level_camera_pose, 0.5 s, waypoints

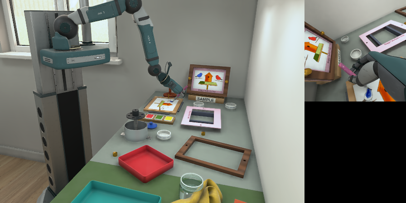R 176 437 1396, 40 57 72, 60 43 -67, 10, tips 15 34 125, 24 58 125, 6 59 125. Base. Camera 507, 0 34 94, 100 0 0
R544609599540557572560543433010t500500500i500500500m500500500 B500500500

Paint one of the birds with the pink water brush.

R544609601539557572561542433000t500506499i500498499m500498499
